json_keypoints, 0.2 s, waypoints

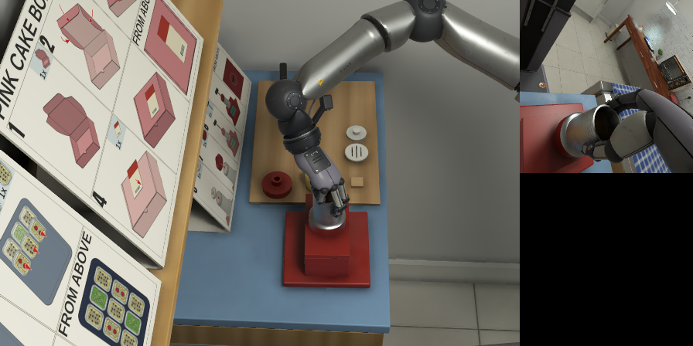R 487 -89 161, 0 0 -100, -52 86 0, 44, tips 13 10 105, 20 68 105, 5 67 105, -9 36 47. Base. Camera 615 860 1352, -1 -65 -76, -100 7 -4
{"arm": {"points": [487.5, -88.8, 281.1, 503.8, -116.7, 161.1, 470.5, -61.6, 161.1], "thumb": [13.2, 10.3, 104.7], "index": [19.5, 67.7, 105.3], "middle": [5.3, 67.0, 105.2], "ring": [-8.8, 36.2, 46.5]}, "base": [0.0, 0.0, 0.000]}

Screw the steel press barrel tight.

{"arm": {"points": [487.1, -89.7, 281.3, 500.0, -110.7, 161.3, 473.3, -69.1, 161.3], "thumb": [13.7, 22.8, 103.2], "index": [19.0, 60.7, 104.8], "middle": [5.3, 60.0, 104.2], "ring": [-8.8, 36.3, 46.4]}, "base": [-0.1, -0.1, 0.000]}
